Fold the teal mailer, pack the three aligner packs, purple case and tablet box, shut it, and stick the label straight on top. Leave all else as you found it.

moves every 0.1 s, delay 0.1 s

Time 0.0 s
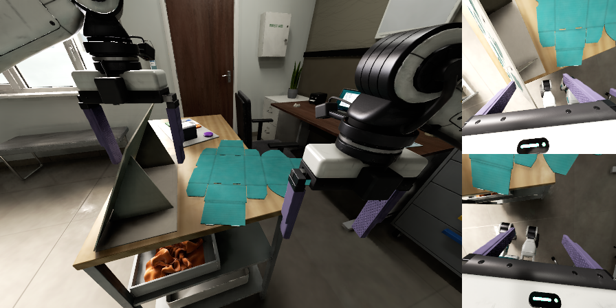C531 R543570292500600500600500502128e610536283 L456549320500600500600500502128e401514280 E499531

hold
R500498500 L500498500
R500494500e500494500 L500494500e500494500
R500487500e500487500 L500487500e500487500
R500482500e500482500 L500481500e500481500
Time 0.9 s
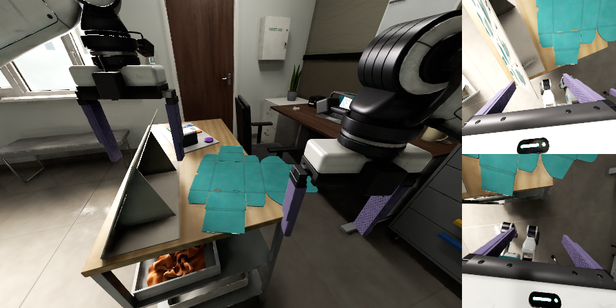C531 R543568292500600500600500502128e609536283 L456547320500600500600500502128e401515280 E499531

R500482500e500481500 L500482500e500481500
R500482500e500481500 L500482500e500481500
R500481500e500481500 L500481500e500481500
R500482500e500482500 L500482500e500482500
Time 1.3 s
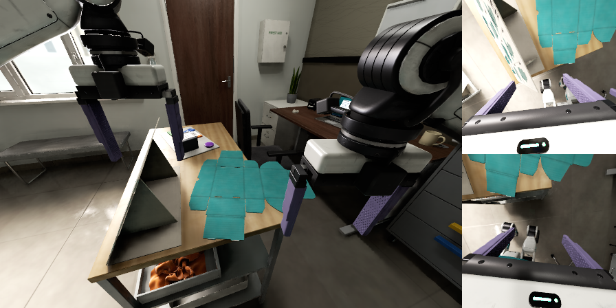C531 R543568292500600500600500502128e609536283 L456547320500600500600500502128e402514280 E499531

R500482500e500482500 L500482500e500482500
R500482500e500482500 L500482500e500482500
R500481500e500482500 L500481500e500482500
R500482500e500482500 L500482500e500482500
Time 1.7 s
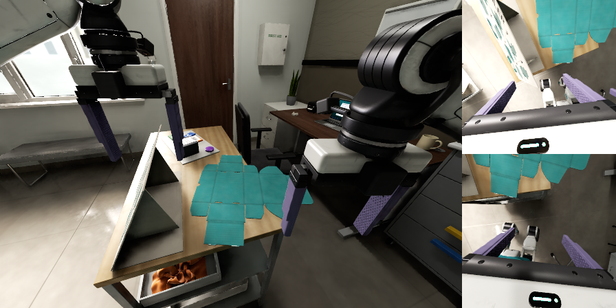C531 R543568292500600500600500502128e609536283 L456547320500600500600500502128e402514280 E499531

R500483500e500482500 L500483500e499482500
R500482500e500481500 L500481500e499481500
R500481500e500480500 L500481500e500480500
R500483500e501482500 L500484500e499482500
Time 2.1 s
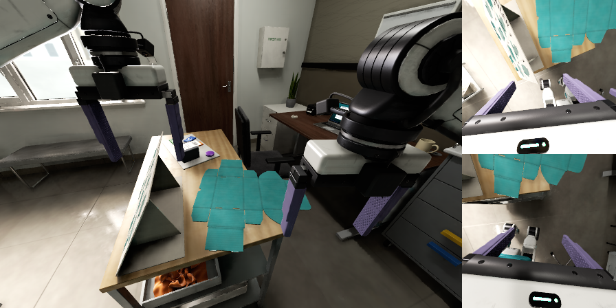C531 R543568292500600500600500502128e609536283 L456547320500600500600500502128e401515280 E499531

R500489500e501486499 L500489500e498486500
hold
hold
hold
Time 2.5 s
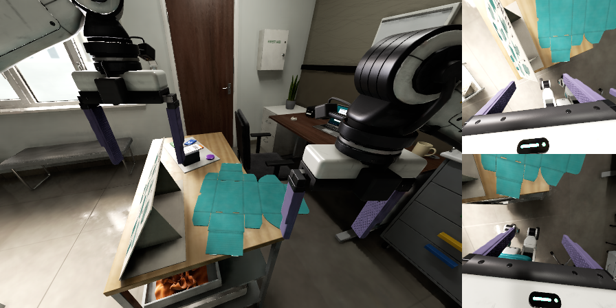C531 R543570292500600500600500502128e610536283 L456549320500600500600500502128e401514281 E499531

hold
hold
R500499500 E499502
E494518
E486544
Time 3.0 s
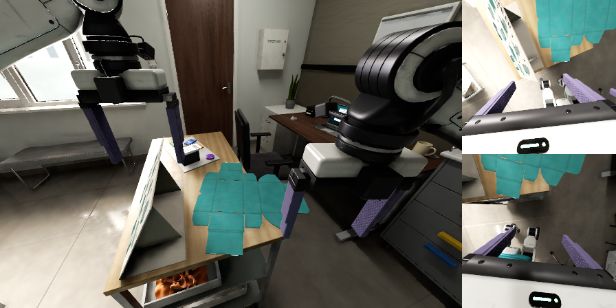C532 R543570292500600500600500502128e610536283 L455548320500600500600500502128e401514280 E499531

E479566
E477570
E483552
hold
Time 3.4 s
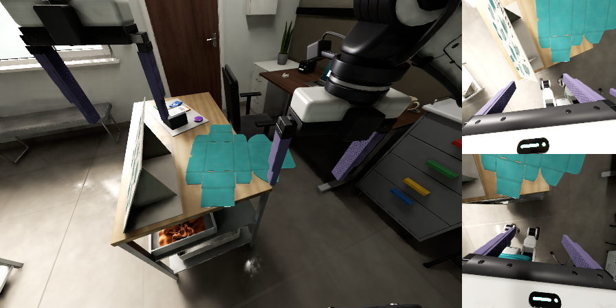C546 R537564298500600500599500510128e605530294 L448543318500600500599500510128e397508274 E494546

hold
hold
hold
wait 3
B500500495
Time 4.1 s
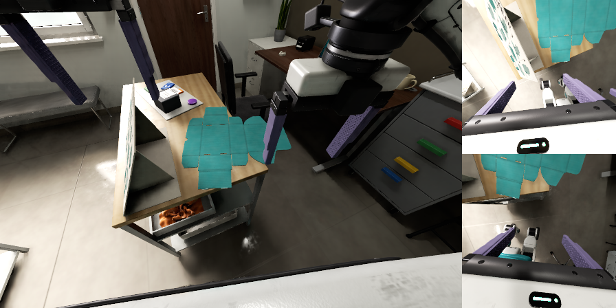C550 R536562299500600500599500512128e603528297 L446541317500600500599500512128e396507273 E493550

B500500485
B500500471
R501500500 B500500459
L502500500 B500500449
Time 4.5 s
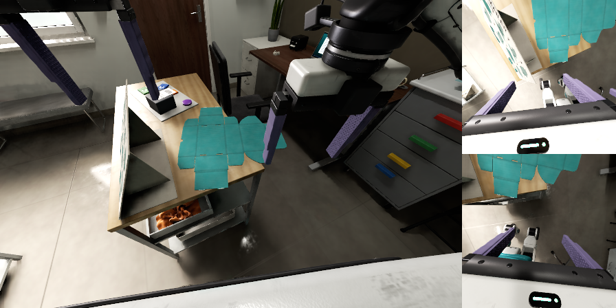C550 R536562299500600500599500512128e604528295 L446541317500600500599500512128e397507274 E493550

R501500500 B500500440
L501500501 B500500432
B500500427
B500500425
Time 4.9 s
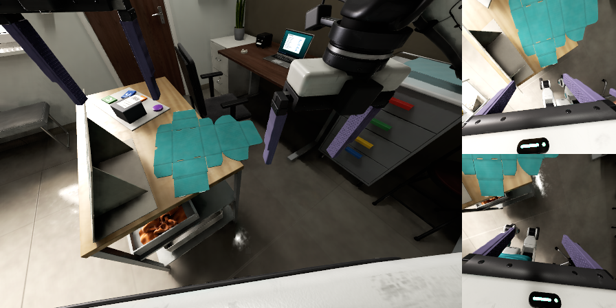C550 R536562299500600500599500512128e603528297 L446541318500600500599500512128e396507273 E493550

B500500425
R500500499 B500500427
B500500432
B500500438
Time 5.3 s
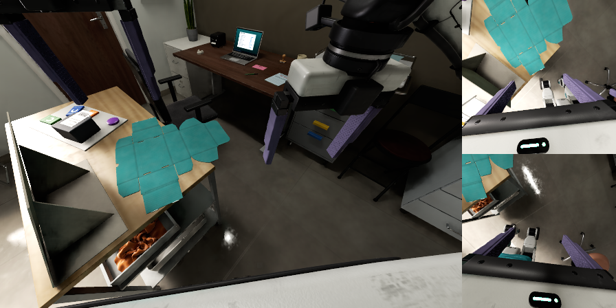C550 R536562299500600500599500512128e603528297 L446541318500600500599500512128e396507273 E493550

B500500446
B500500456
L499500499 B500500468
B500500480
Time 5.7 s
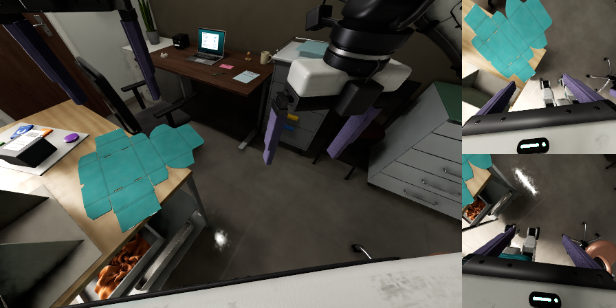C550 R536562299500600500599500512128e603529297 L446541318500600500599500512128e396507273 E493550

R499500500 B501500491
R499500501 L499500500 B505500492
R499500501 B513500482
B521499468
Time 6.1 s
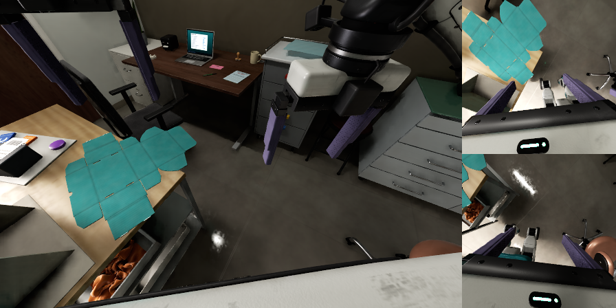C550 R536562299500600500599500512128e603529297 L446541317500600500599500512128e396507273 E493550

B529499456
B537498446
R501500500 L501500501 B542498438
B546497431
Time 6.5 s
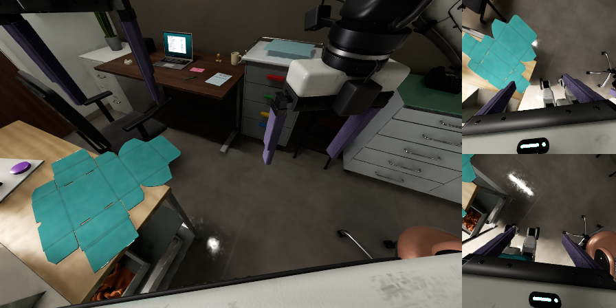C550 R536562299500600500599500512128e603529297 L446541317500600500599500512128e396507273 E493550

B549497427
B550497425
B549496425
B548496428
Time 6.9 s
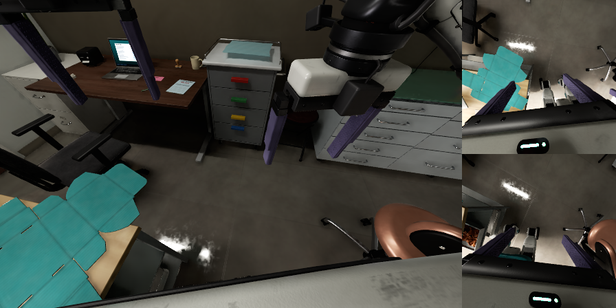C550 R536562299500600500599500512128e605529297 L446541318500600500599500512128e398507279 E493550

B545497433
B539498440
B533498450
B526499460
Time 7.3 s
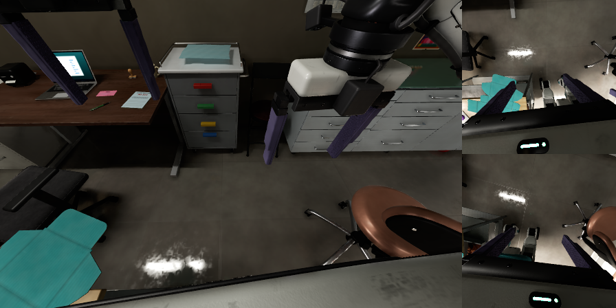C550 R536562299500600500599500512128e605528296 L446541317500600499599500512128e397507277 E493550

B519500472
L499500499 B510500484
R498499499 L498499498 B505500497
R499499499 L499499498 B506500509
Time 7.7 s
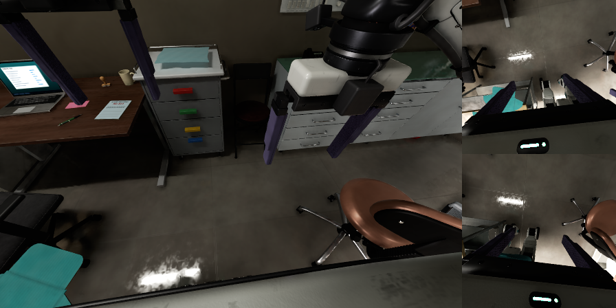C550 R536563299500600500599500512128e603528296 L446541317500600499599500512128e396507272 E493550

B513500521
B521501532
R499501502 L499501502 B529501542
L498501500 B535502551
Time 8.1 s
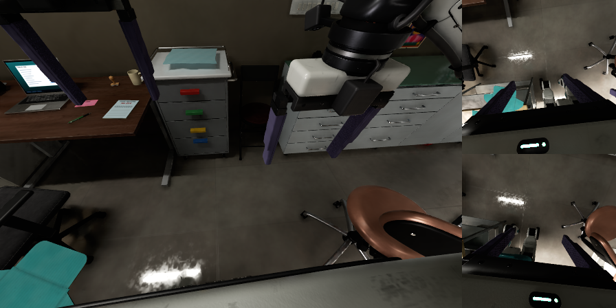C550 R536562299500600500599500512128e603529297 L446541317500600500599500512128e395507273 E493550

B541502559
R499500501 B545503566
B548503572
L499500500 B550503575
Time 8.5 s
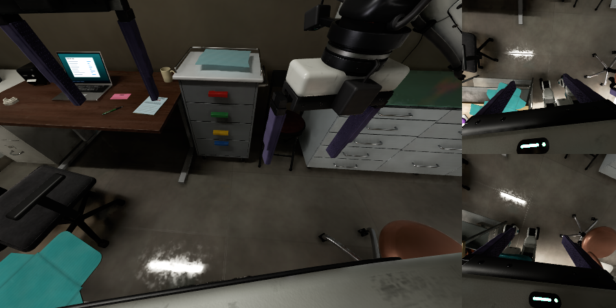C550 R536562299500600500599500512128e603528297 L446541317500600500599500512128e395507272 E493550

B552503577
B552504577
B551504576
B548504573
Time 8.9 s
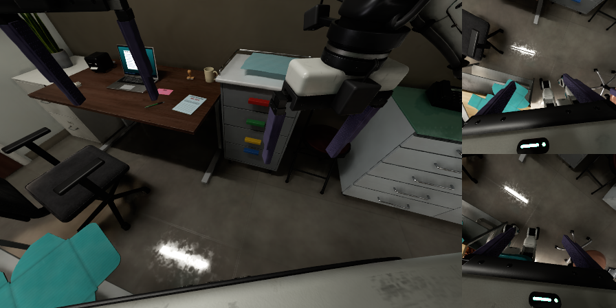C550 R536562299500600500599500512128e600528303 L445541317500600500599500512128e393507272 E493550

B545503569
B541502562
B537502554
B531502545
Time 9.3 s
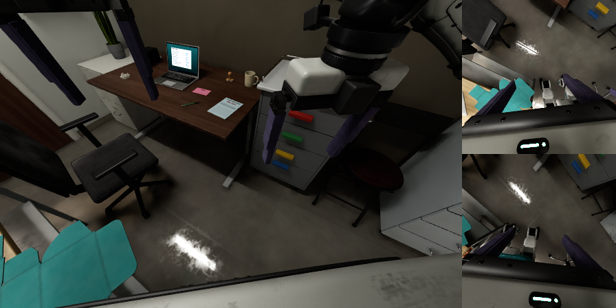C550 R536562299500600500599500512128e603528297 L446541317500600500599500512128e395507272 E493550

B524501536
L501499499 B516500525
L502499499 B509500514
R502500499 L502499500 B502500505
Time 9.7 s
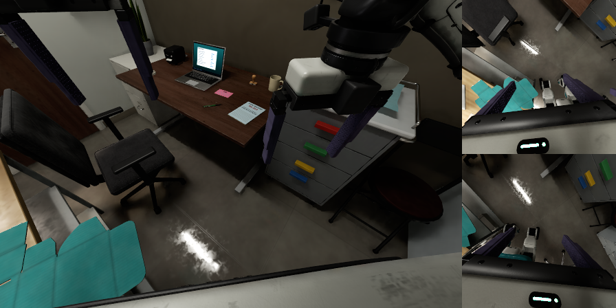C550 R536562299500600500599500512128e603528297 L446541317500600500599500512128e396507272 E493550

R501500499 B500500506
B500500512
B500500521
L499501500 B500500528
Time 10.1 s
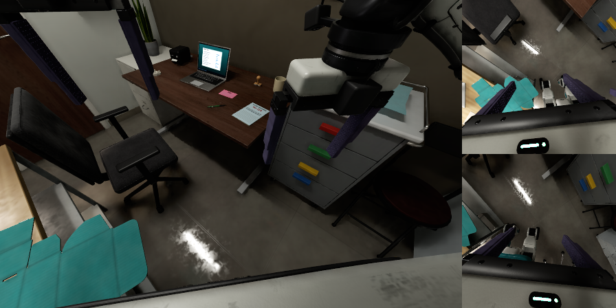C550 R536562299500600500599500512128e603529297 L446541317500600500599500512128e396507273 E493550

B500500535
B500500541
R499500500 L499500500 B500500547
B500500553
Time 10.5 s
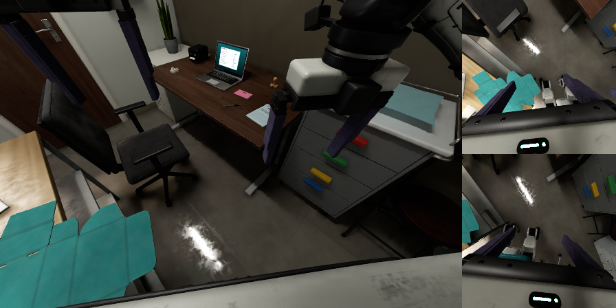C550 R536562299500600500599500512128e603529297 L446541317500600500599500512128e396507272 E493550

B500500559
B500500564
B500500568
B500500572
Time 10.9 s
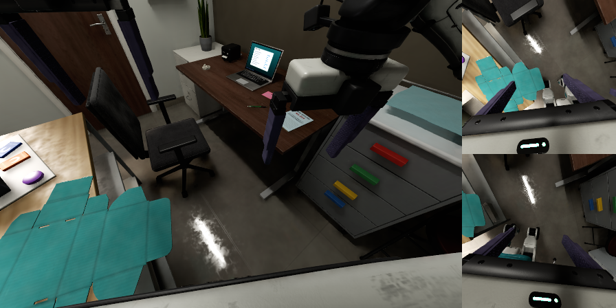C550 R536562299500600500599500512128e603528297 L446541317500600500599500512128e395507272 E493550

B500500576
B500500579
L499500500 B500499580
B500499582
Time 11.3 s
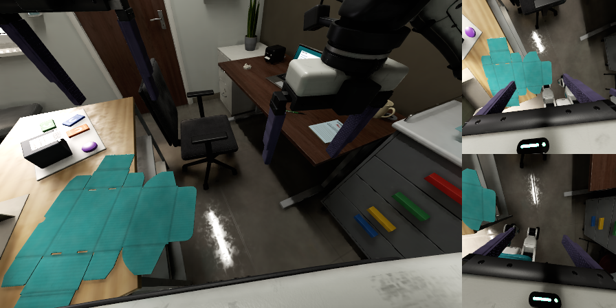C550 R536562299500600500599500512128e600528300 L446541317500600500599500512128e394507269 E493550

R500500500 B500500583
L500500499 B500501583
B500500583
B500500582
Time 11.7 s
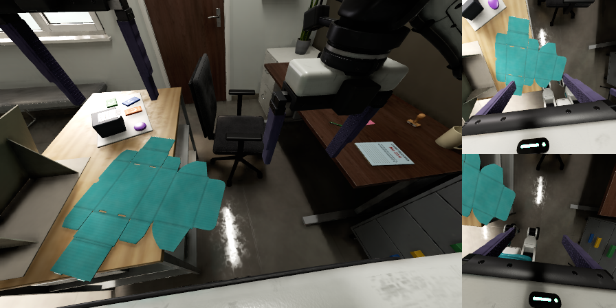C550 R536562299500600500599500512128e603528297 L445541317500600500599500512128e395507272 E493550

B500500580
B500500578
B500500575
B500500571
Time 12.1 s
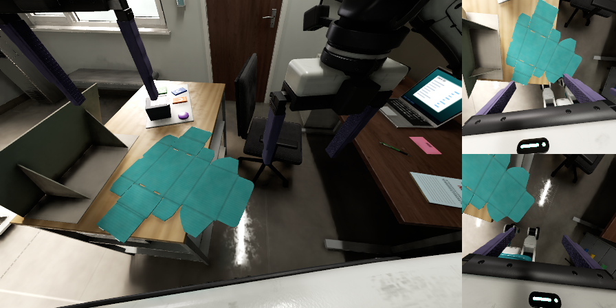C550 R536562299500600500599500512128e603528297 L445541317500600500599500512128e395507272 E493550

B500500567
B500500563
B500500558
L501500501 B500500552
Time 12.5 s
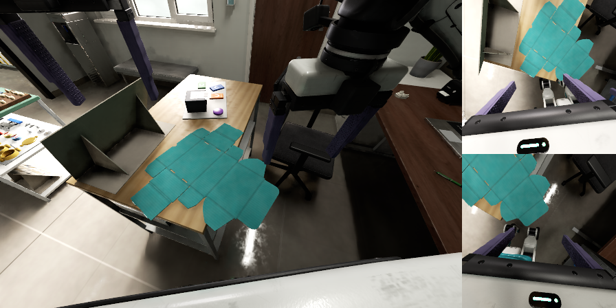C550 R536562299500600500599500512128e603528297 L445541317500600500599500512128e395507272 E493550

B500500546
R501500500 B500500539
B500500533
B500500526
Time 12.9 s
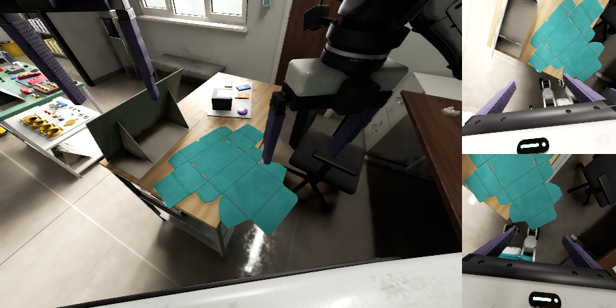C550 R536562299500600500599500512128e602528298 L446541317500600500599500512128e395507271 E493550

B500500519
L501500500 B500500512
R501500500
hold
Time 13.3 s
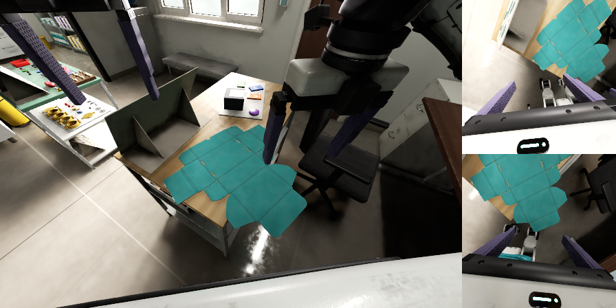C550 R536562299500600500599500512128e603528297 L446541317500600500599500512128e396507272 E493550

hold
hold
hold
hold
L500501501501501500500
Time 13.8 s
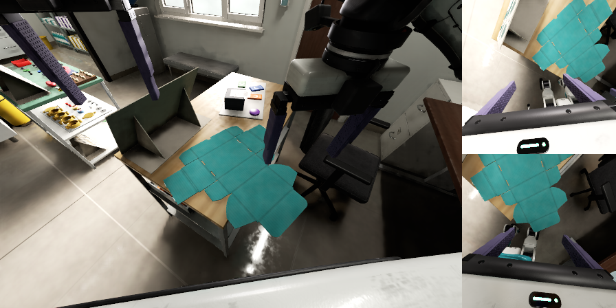C550 R536562299500600500599500512128e603529297 L446541317500600500599500512128e396507273 E493550

L500502502501502500500
L499502503502504499500
L499503505503506499500
L499505507504507499500
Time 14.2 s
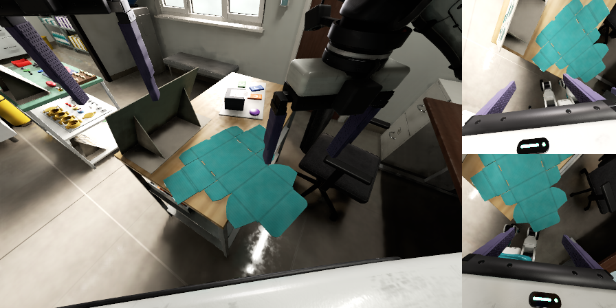C550 R536562299500600500599500512128e603529297 L446542318501600502600499508128e395508272 E493550

L499506509505509499500
L499506510506511499500e493502495
L498506511507512499500
L498506512508514500500
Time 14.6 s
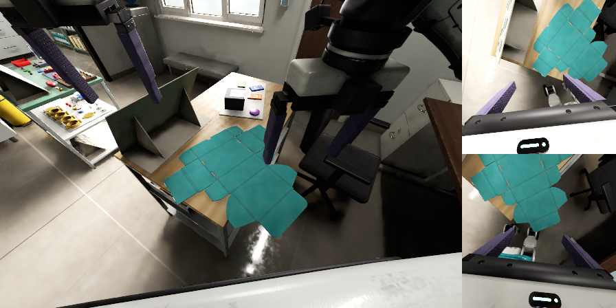C550 R536562299500600500599500512128e603529297 L445545322503599510600498493128e393510271 E493550

L498506513510516500500
L498507514511517501500e489506492
L497506515511519502500e489505491
L497505516512521503500e489507491
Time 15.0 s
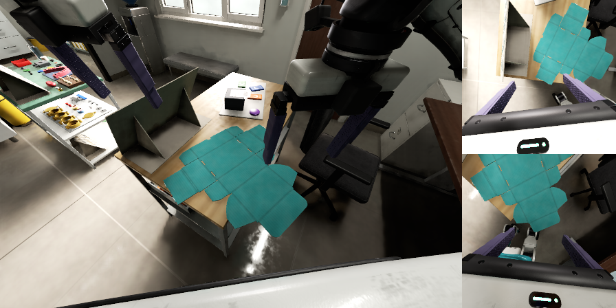C550 R536563299500600500599500512128e603529297 L444548328506597523595502468128e388513268 E493550

L498505516514522504500e487511490
L498504516515523505500e487510489
L498502516516524506500e487510488
L499501516517525508500e486510486
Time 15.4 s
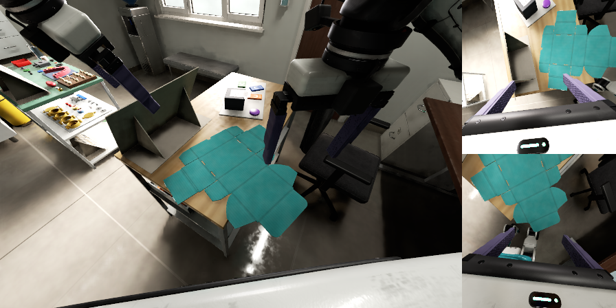C550 R536562299500600500599500512128e603529297 L443549336511591540578517440128e383516264 E493550

L500499516519527511500e486510485
L503496518523528513500e487511485
L509492522526527513500e488510485
L517488525527524509500e491506487
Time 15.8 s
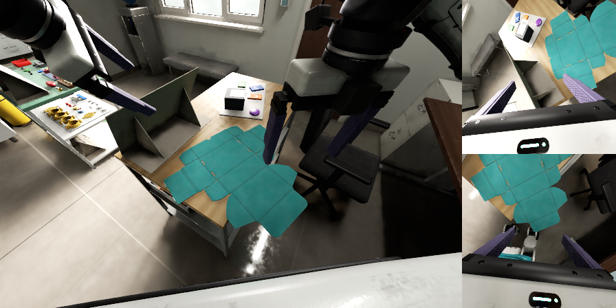C550 R536562299500600500599500512128e603528297 L444548343517577561543550425128e378521258 E493550

L526485526525518504500e495502493
L532484525522513498500e500499500
L537484523519512493500e502495502
L541485517517513491500e504494504
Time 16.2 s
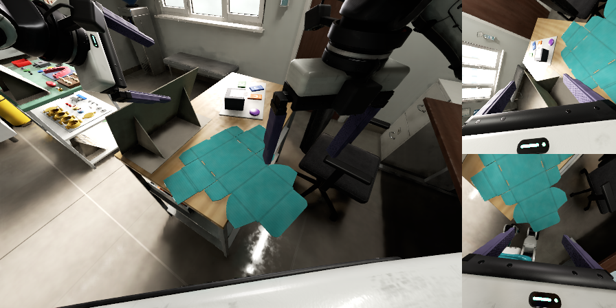C550 R536562299500600500599500512128e603529297 L454543353530556578523575438128e376522256 E493550

L543487508516514491500e505494505
L545490499514517491500e504494504
L545494490512520492500e504495504
L544496481512522494500e504495504
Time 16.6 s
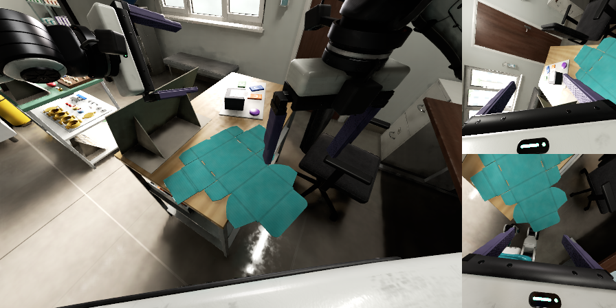C550 R536562299500600500599500512128e603528297 L475537357557529577520586453128e378519257 E493550

L543494473516525498500e504498505
L540487467526528505500
L533478464540529512500
L522472465552527515500
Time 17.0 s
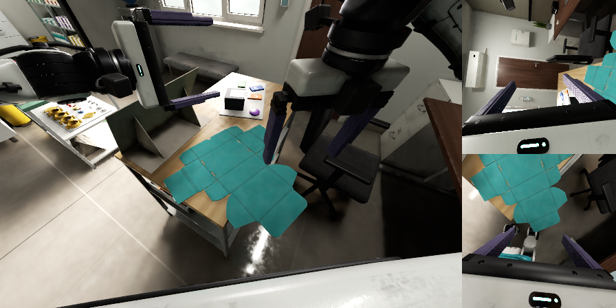C550 R536562299500600500599500512128e603529297 L493533344583509556503598480128e379519259 E493550

L511474469557521516500
L503480474558515515500
L498487477557512514500
L493495480555511514500
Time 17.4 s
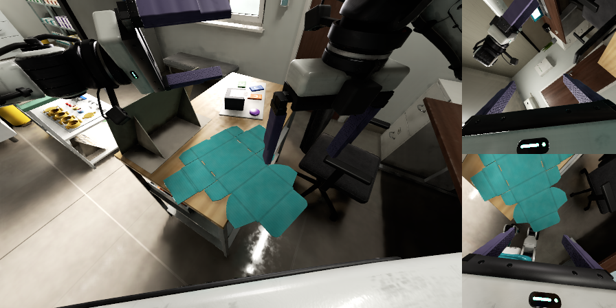C550 R536562299500600500599500512128e603529297 L497523331595495530484577562128e378526260 E493550

L491503481554510515500
L489511481553510516500
L488519479552512517500e497516498
L488528474550516520500e498512499
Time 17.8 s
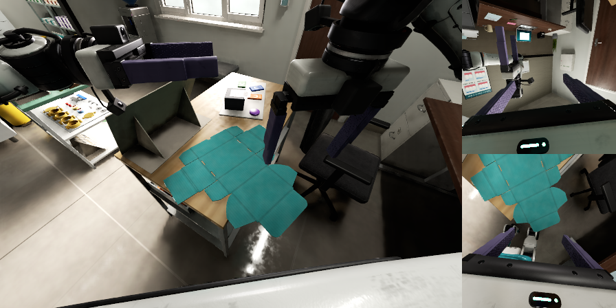C550 R536562299500600500599500512128e603529297 L494524324599500514486512598128e376533259 E493550

L489536469545520523500e500503501
L488540465538523525500e501496502
L484541464530523527500e502492503
L478540468524522528500
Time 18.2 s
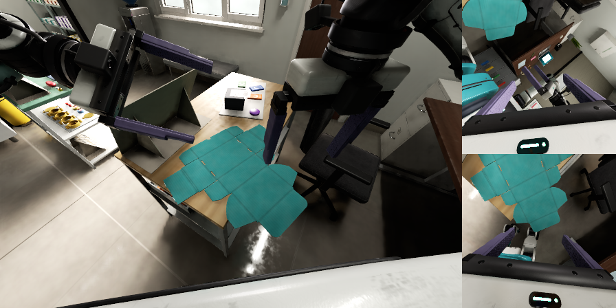C550 R536562299500600500599500512128e603529297 L487541309593535493527444578128e376535259 E493550

L472537476520521528500
L466533483517519528500
L462529489515516527500
L461523493513513525500
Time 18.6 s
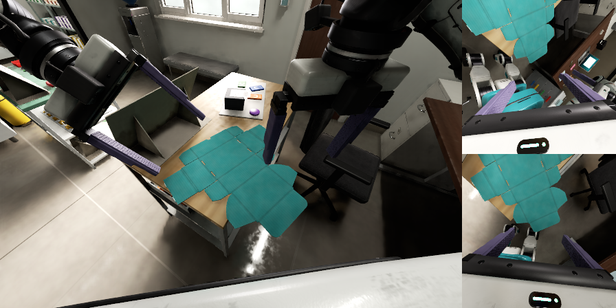C550 R536562299500600500599500512128e603529297 L474556299567573484570446546128e377530260 E493550

L460517497511512524500
L461511501510510523500
L463507503508508521500
L465503503507507519500
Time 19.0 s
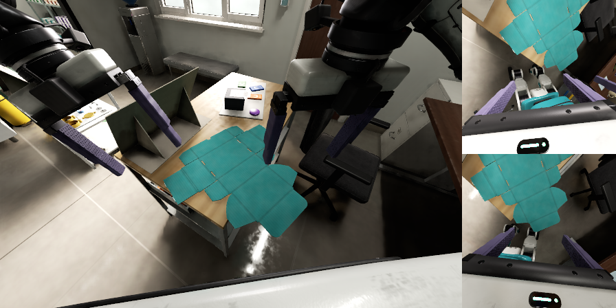C550 R536562299500600500599500512128e603529297 L457563298535593490592468525128e378524260 E493550

L468500504506506517500
L472498504505504515500e502496502
L477497503504503512500
L481497502504503510500
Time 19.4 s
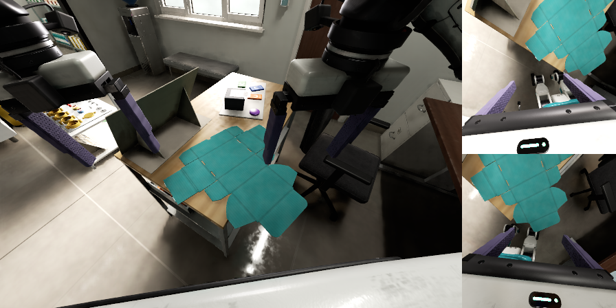C550 R536562299500600500599500512128e603529297 L443563300511599496598490516128e379521260 E493550

L485497502503502508500
L490497501502501506500
L495498501
L498500500
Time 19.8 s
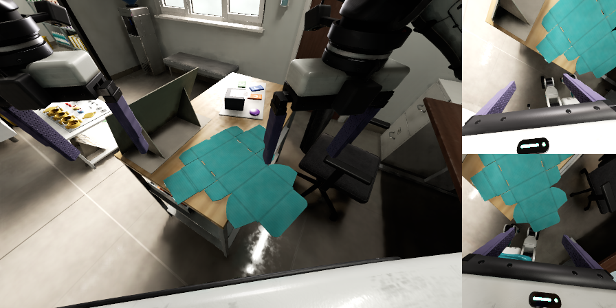C550 R536562299500600500599500512128e603529297 L438562301501600500599499513128e379520260 E493550

L499500500
hold
hold
R478515501500509500460e490489505 L501516512500504500460e502499502
R456530503500518500460e477477510 L501533524500508500460e504504507
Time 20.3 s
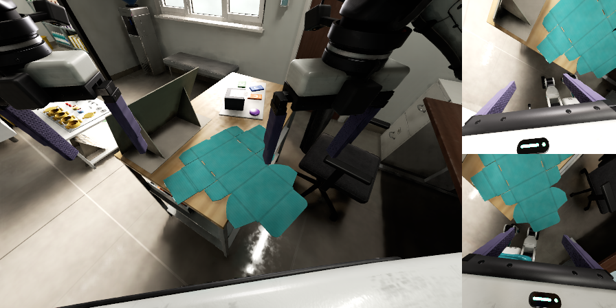C550 R536562299500600500599500512128e603529297 L437562301500600500599500513128e379519260 E493550

R448536505500521500460e466482515 L500539529500509500460
R449536505500521500460e460496518 L501539529500509500500
R449537504500521501460e456506518 L502539529501509500460
R448537503501522501460 L501539529501510500460
